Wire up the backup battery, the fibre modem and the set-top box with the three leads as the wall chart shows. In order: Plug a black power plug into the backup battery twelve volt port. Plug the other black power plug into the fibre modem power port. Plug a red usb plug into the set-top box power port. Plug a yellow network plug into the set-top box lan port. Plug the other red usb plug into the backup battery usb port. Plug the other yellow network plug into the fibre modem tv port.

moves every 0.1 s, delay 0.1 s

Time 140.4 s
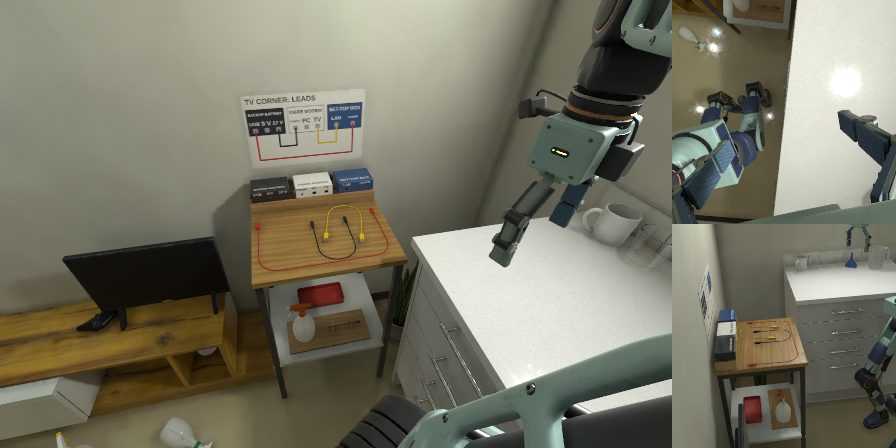C539 R569575336500600500583500556138e540508253

hold
R496503504
R491507509501502500500
R483513516501503501500
R475518523501504501500
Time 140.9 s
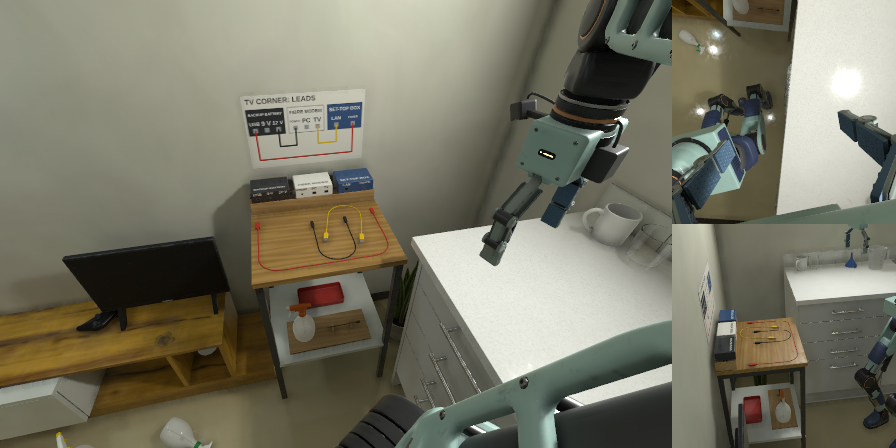C539 R565578340499600500584501554138e538507256

R469522530502505501500
R464526534503506501500
R463527535503506501500
R463527535503506501500
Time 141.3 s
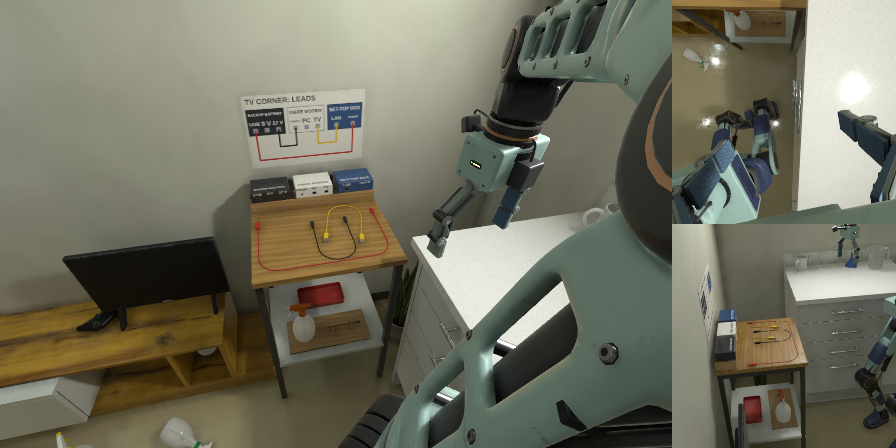C539 R550589353498600503588501547138e529503268

R464526535503506501500
R464526536504507501500
R463527536504506501500
R464527535504506501500
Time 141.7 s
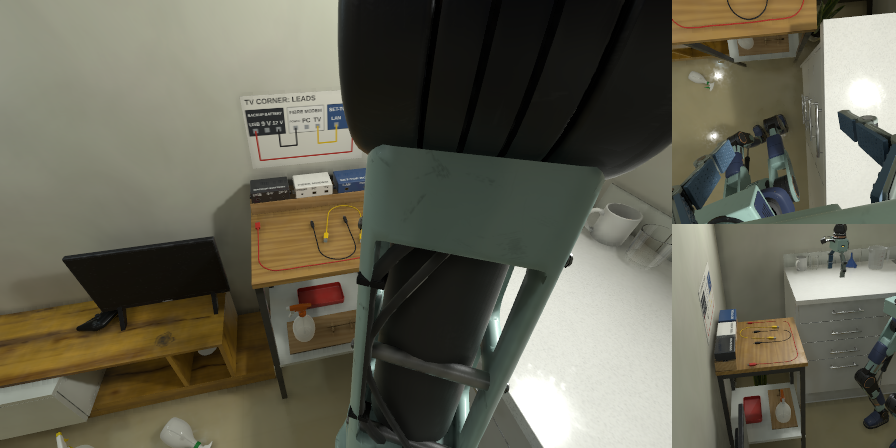C539 R534601369497600506593500538138e508503286

R465526535504506501500
R464526536504506501500
R465526534504506501500e468515529
R468523531503505501500
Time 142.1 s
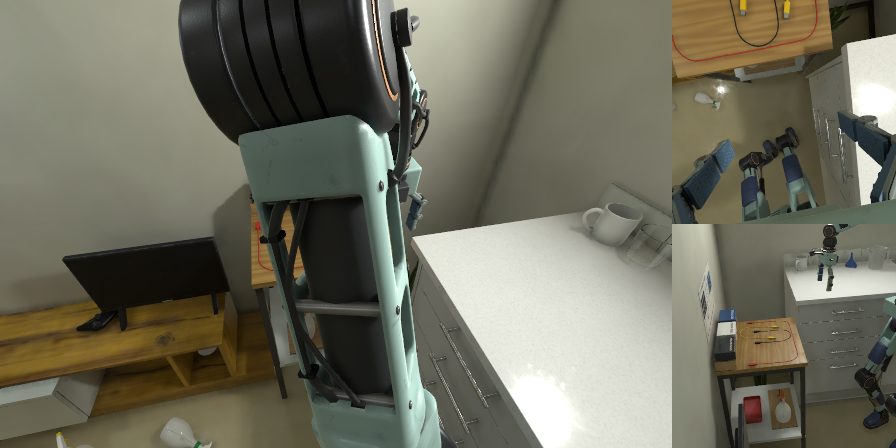C539 R518613383497599511596500529138e492509300

R474518524503504501500
R483512517503503501500
R490506509
R496502504
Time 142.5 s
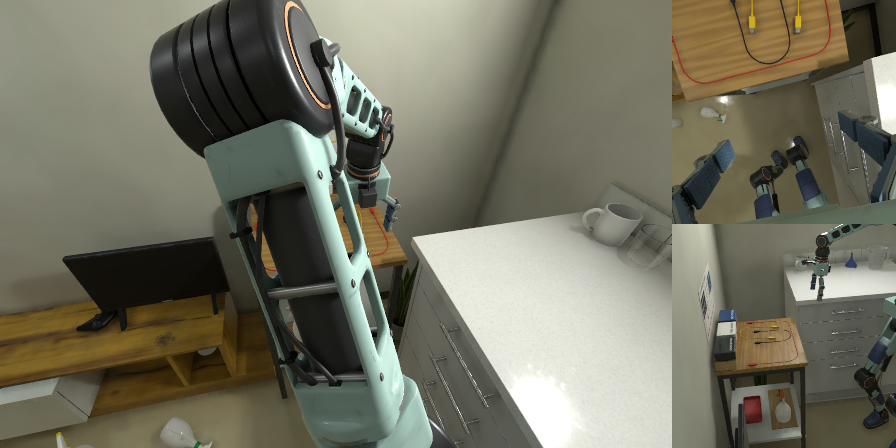C539 R510619391497599513597500524138e486514306

hold
hold
B501500500
B508499500
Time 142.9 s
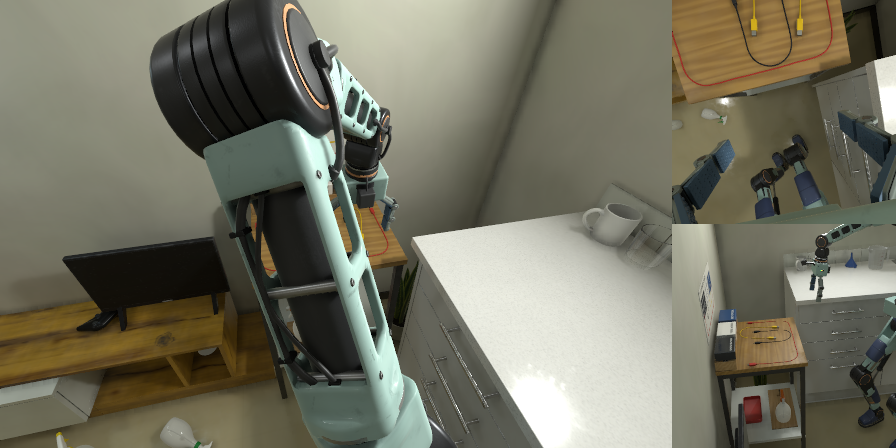C539 R509619391497599514597500524138e486513306

B520498500
B534496500
B545495500
B554494500
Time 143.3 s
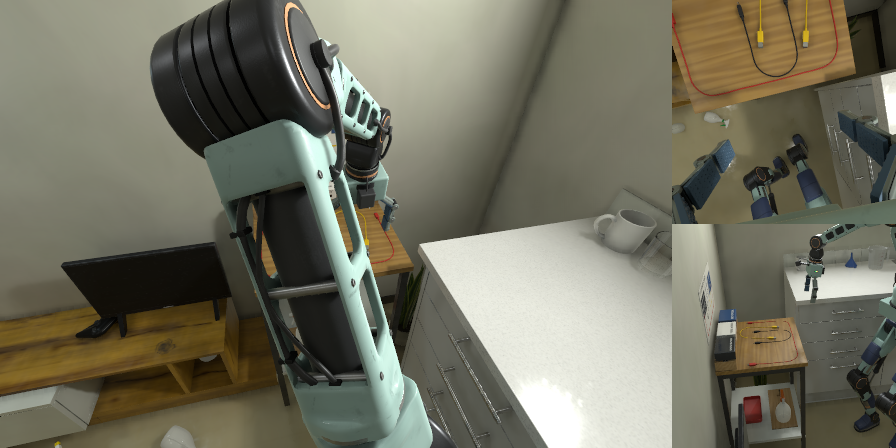C539 R509619391496599514597500524138e486513306

B559494500
B560494500
B559494500
B555494500
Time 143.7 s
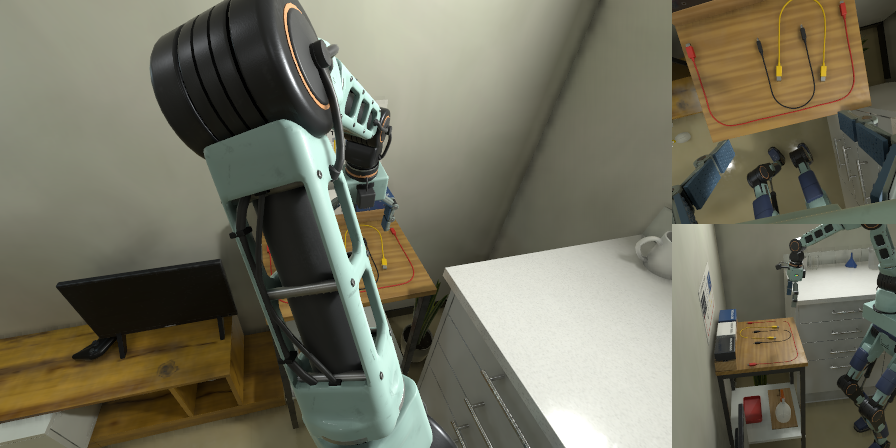C539 R509619391497599514597500524138e486513306

B547494500
B538496501
B525497501
B512499500
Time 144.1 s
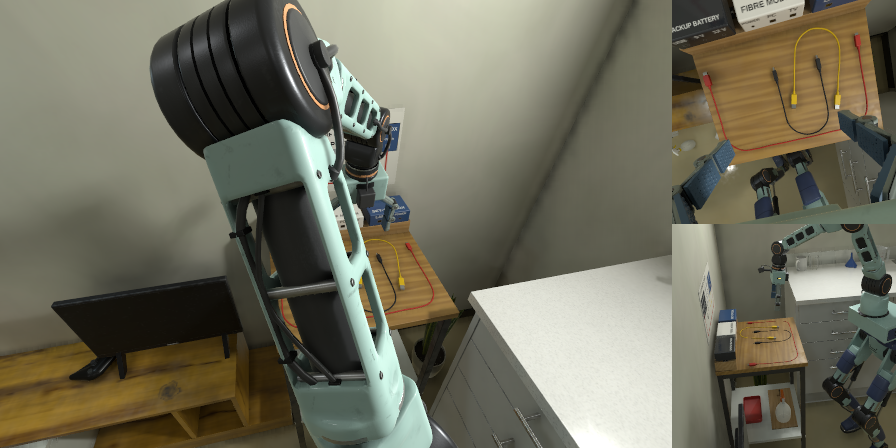C539 R509619391497599513597500524138e487514304

hold
R501499499
hold
hold
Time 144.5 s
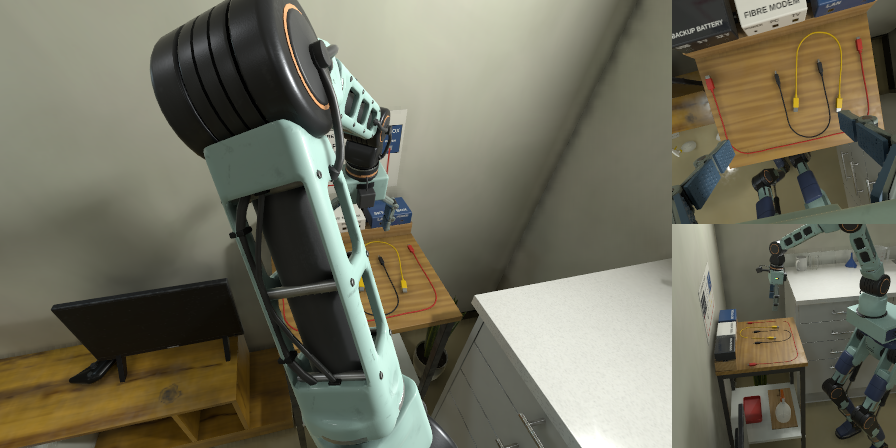C539 R509619391497599514597500524138e486513306

hold
R499507505500500500460
R498515510500500500460
R496525517501500500460
R494532522502500500460
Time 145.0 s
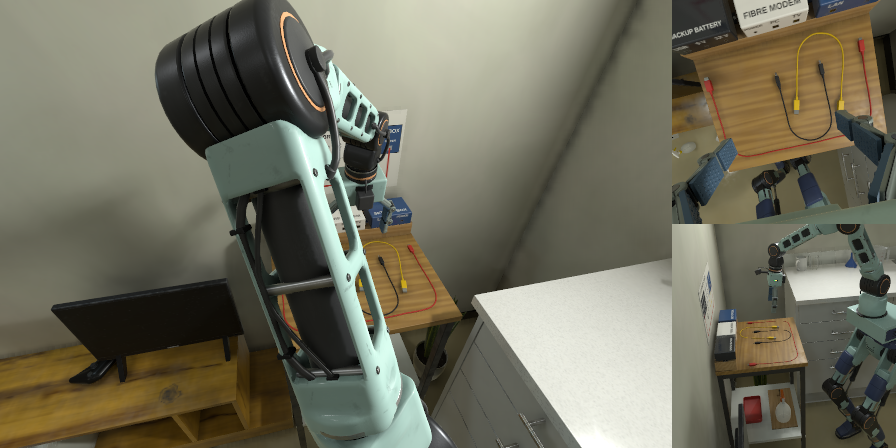C539 R509623394496599514597500524122e484517312

R494537525501500500460
R494538526501500500460
R494537525502500501460e493525528
R494532522503500501460
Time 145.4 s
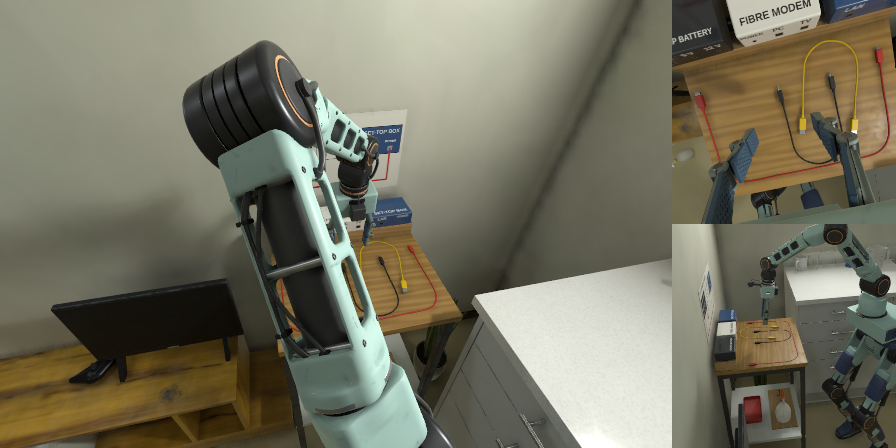C539 R506640405496599515597500524064e481528325

R495525517502500500469
R498517513
R499509506
hold
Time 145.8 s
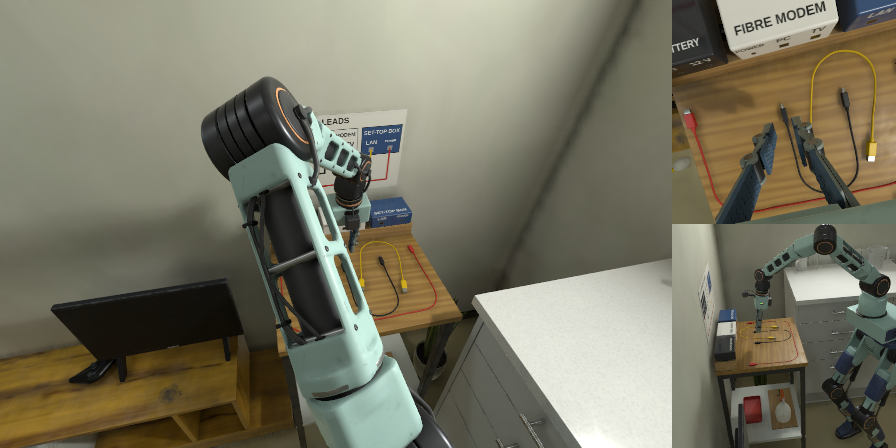C539 R504649412496599516597500524026e480534331

hold
R499499500
R499501501
R500507500
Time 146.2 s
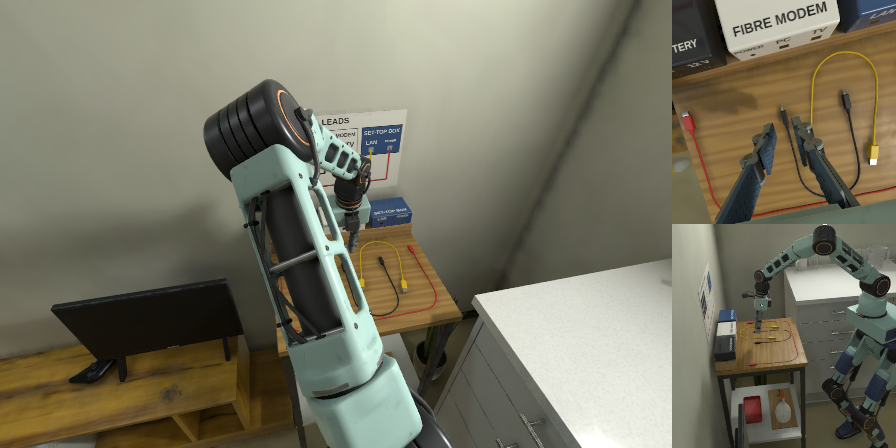C539 R504649412496599517597500524026e480534331

R500516500
R500525500
R501530501
R501528500
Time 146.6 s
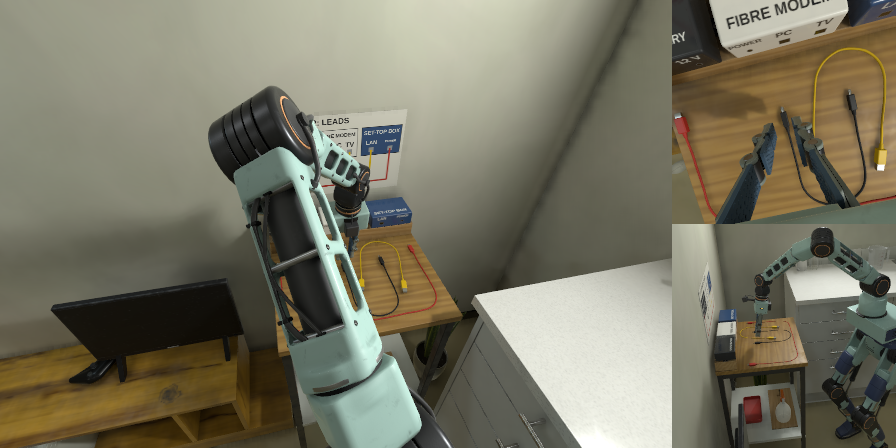C539 R504656412496599517597500524026e480536334

R500523500
R500516500
R500511500
R500506500
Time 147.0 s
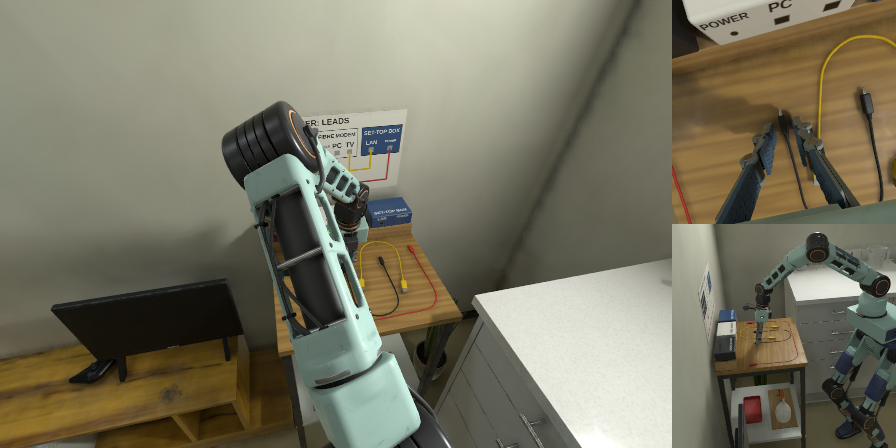C539 R504667412496599517597500524026e481542339

hold
hold
R500500500500500500474
hold
hold
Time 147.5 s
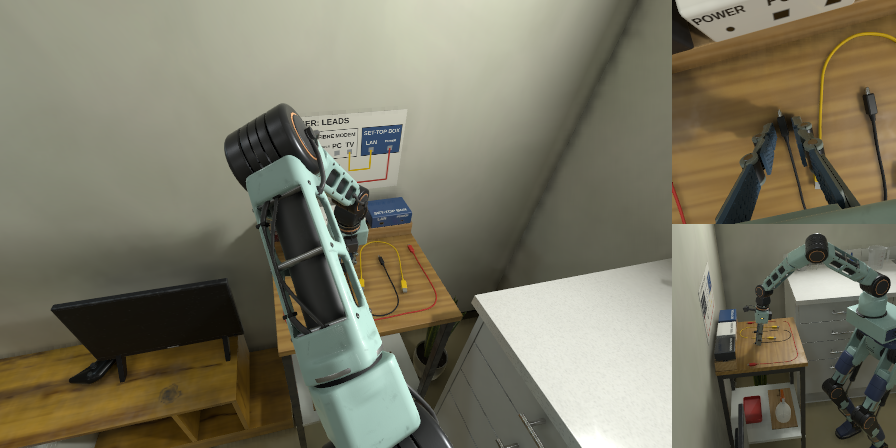C539 R504668412496599517597500524024e481542339

hold
hold
hold
hold
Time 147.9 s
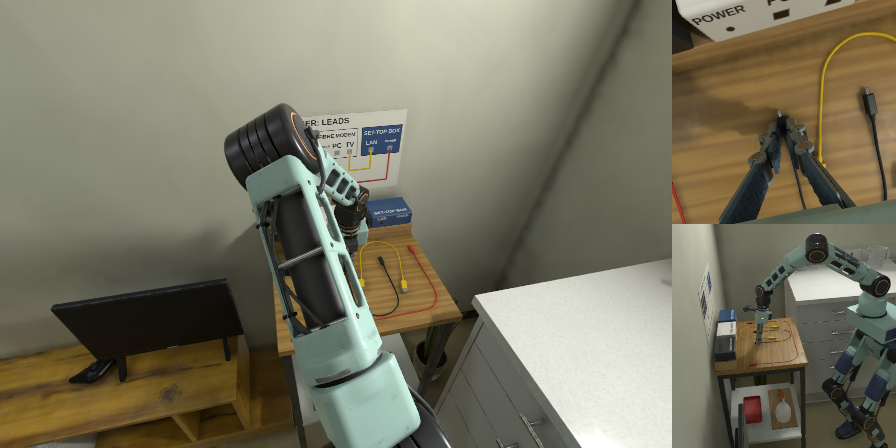C539 R504668412496599517597500524010e481542339

hold
R499490500e496497496
R496480501e494492491
R487471503500501500500e491489487
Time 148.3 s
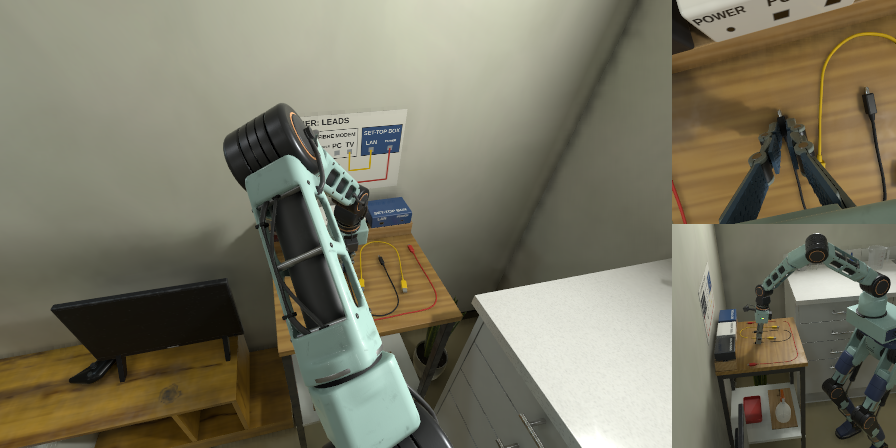C539 R504665412496598517597500524010e480540337

R477468506e486490485
R464475509500501500500e481497487
R457485511e479505491
R461493515
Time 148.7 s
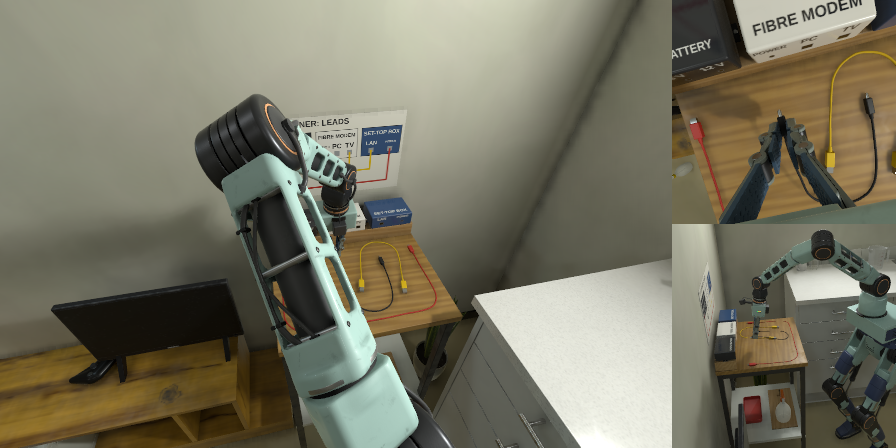C539 R492653415496598517597500523010e472539331

R470497518
R481499520
R489501518
R495501511
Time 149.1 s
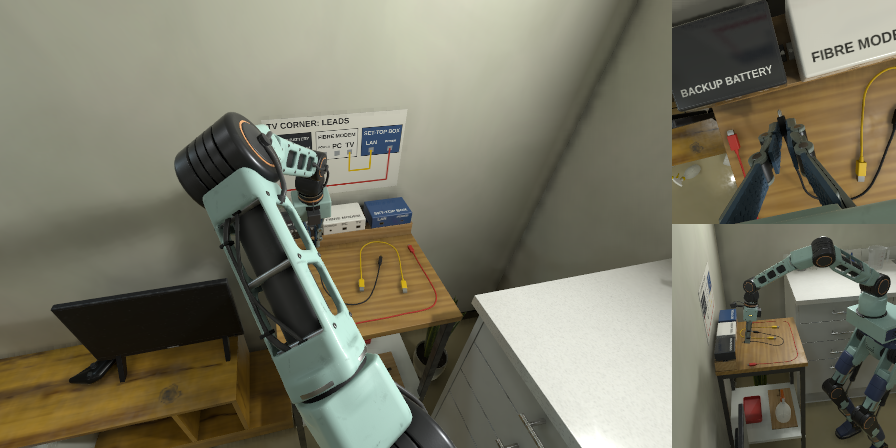C539 R481652422497599516597499523010e469543333

hold
hold
hold
R499500503
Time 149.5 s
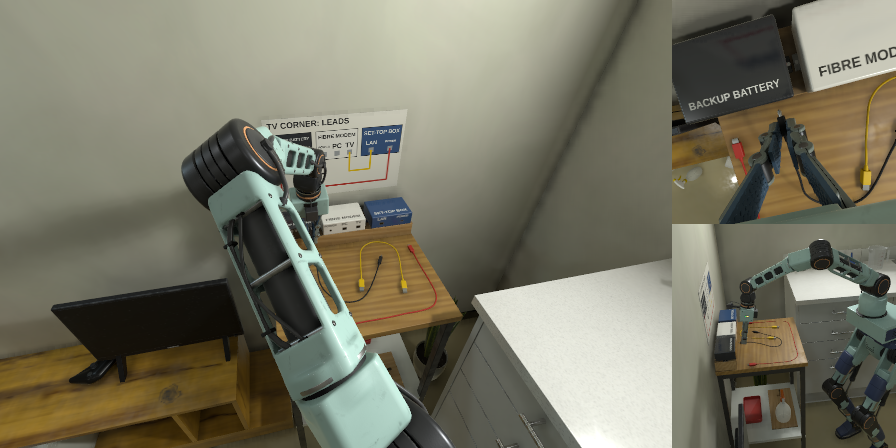C539 R479652424496598517597500523010e470545335

R499501506
R499501507
R498500507
R498500507
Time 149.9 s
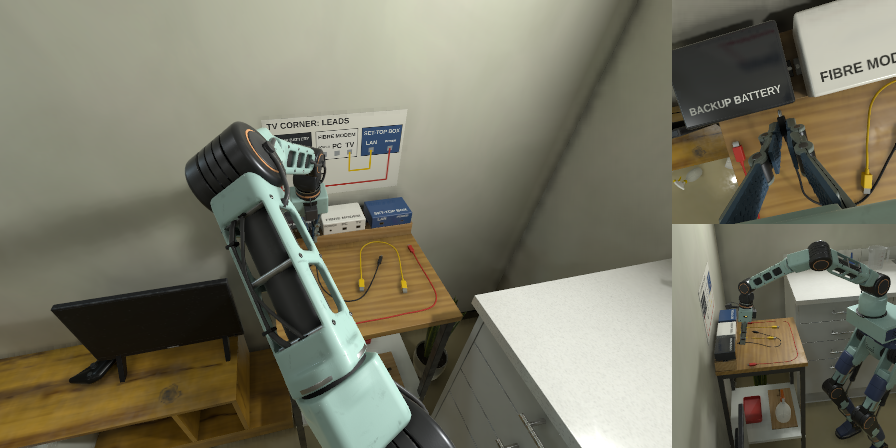C539 R479652427496599517597500523010e470547336

R499500507
R498499509501500500500
R497499510503500501500
R497499511
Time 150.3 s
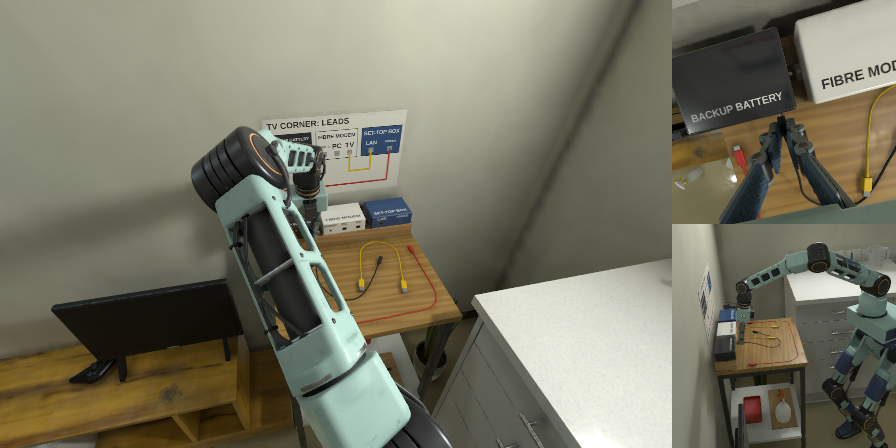C539 R479652429496599516597500523010e470549338

R496499512
R497499510503500500500
hold
hold
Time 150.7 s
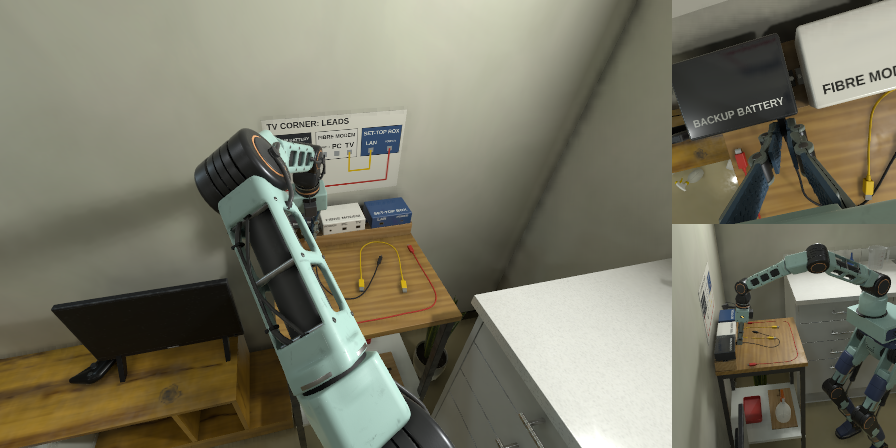C538 R478652430496599517598500522010e470550339

R499499503501500500500
R500500499500500500500
R500500498
R500500498
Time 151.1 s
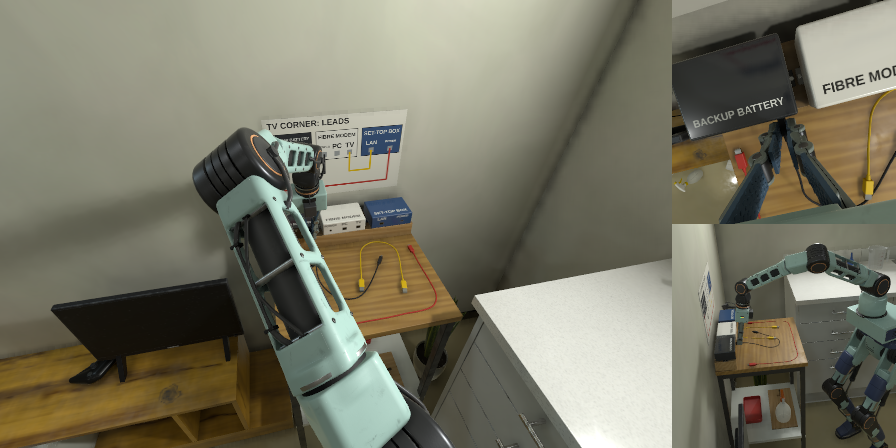C539 R478652429496599517598500522010e470549338

R500500498499500500500
hold
hold
R500500498499500500516
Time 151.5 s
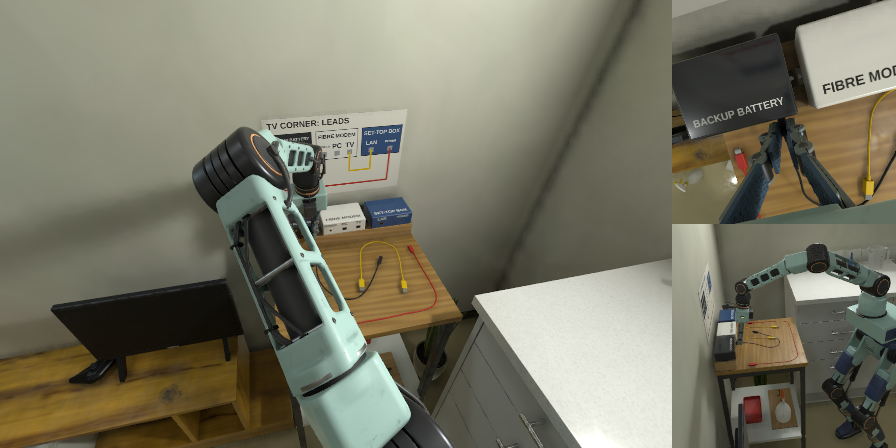C539 R478652429496599517598500522010e470549338

hold
hold
hold
R500498500
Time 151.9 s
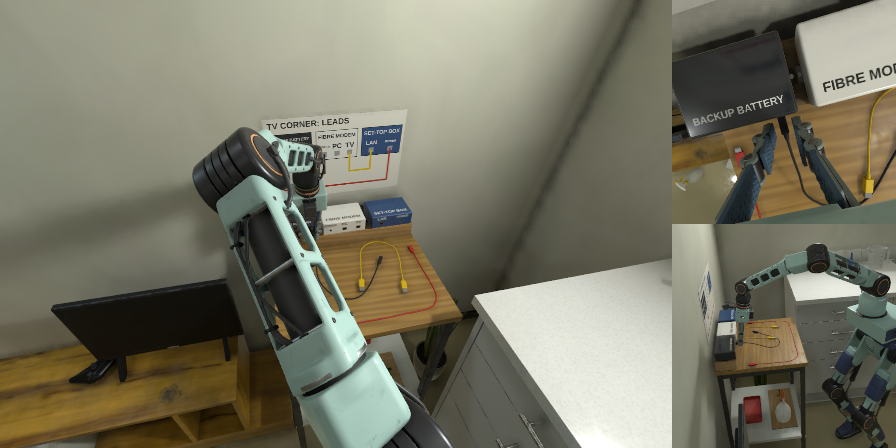C539 R478652429496599516598500522026e470549338

R501491499
R503482498500501500500
R513476496500505500500e501488492
R526477494500510500500e503487492
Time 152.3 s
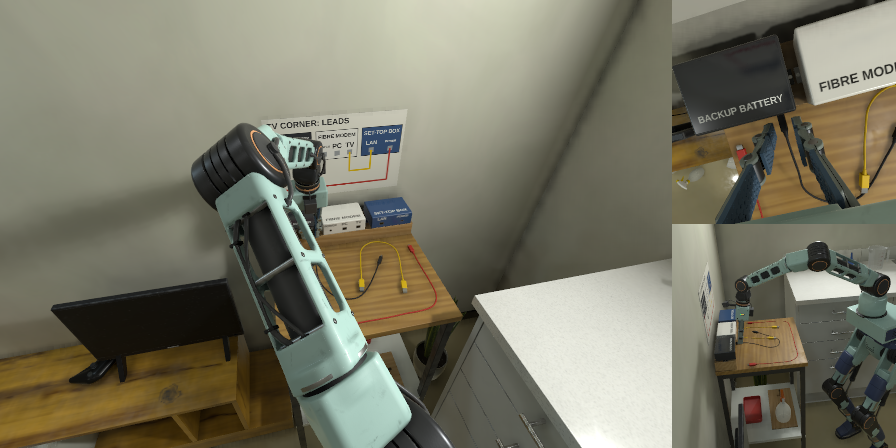C539 R479647428497599516598500521026e471545336

R539486493500513500500e508488496
R547497492500514500500e512492501
R551503492500514500500e513495503
R550503492500513500500e513497505
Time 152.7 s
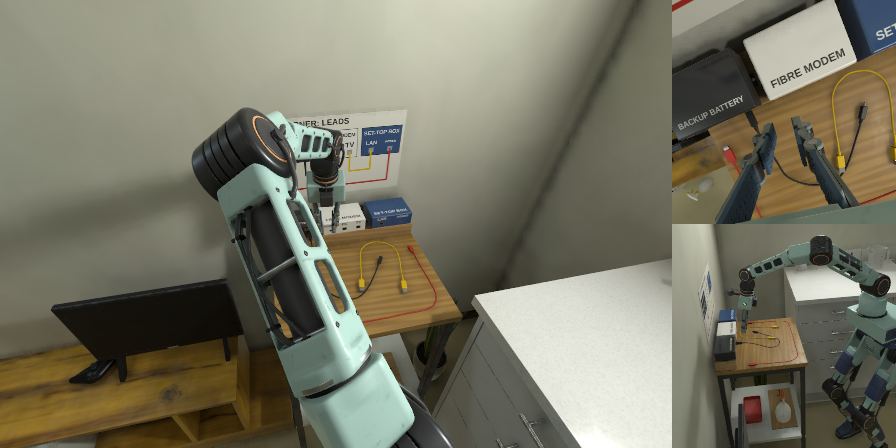C539 R497642425500599517600500501026e475541335

R550503492500513500500
R550505493500514500500
R546509493500513499500
R541512493500512499500
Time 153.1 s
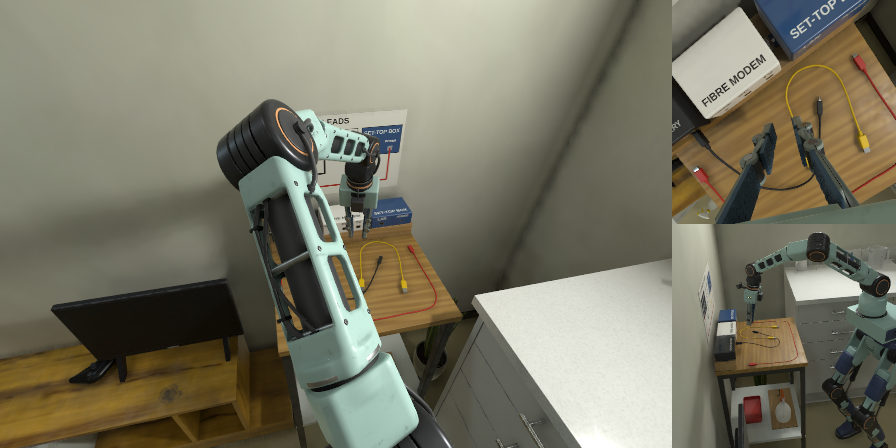C539 R519644422503599517598501481026e482541339

R530512494500509500500
R520510496500506500500
R509506498500503499500
R503502500
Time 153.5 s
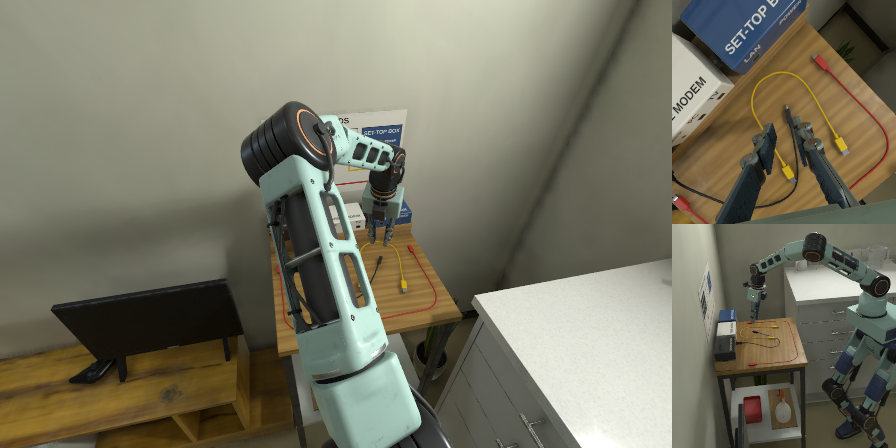C539 R531649420505599516595500469026e486543341

R500500500
hold
hold
hold
R500508500
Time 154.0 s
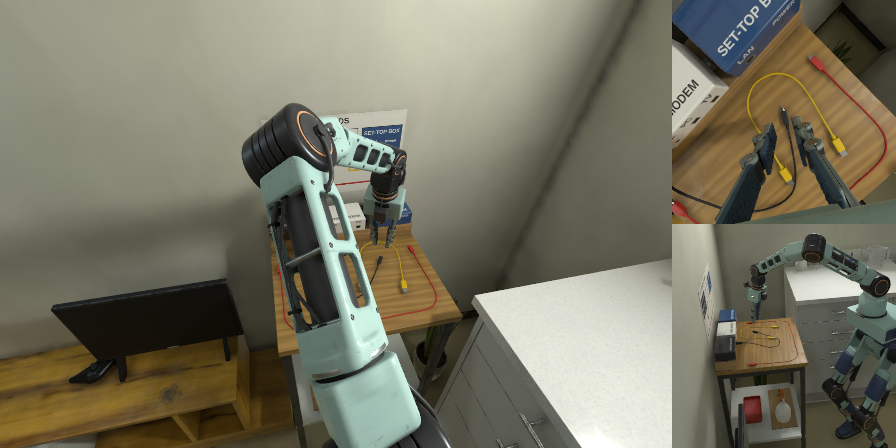C539 R531649420506599516595500469026e485543341

R500517500500501500500
R500526500e498514508
R500530500501501500500e498516509
R500529500501501500500
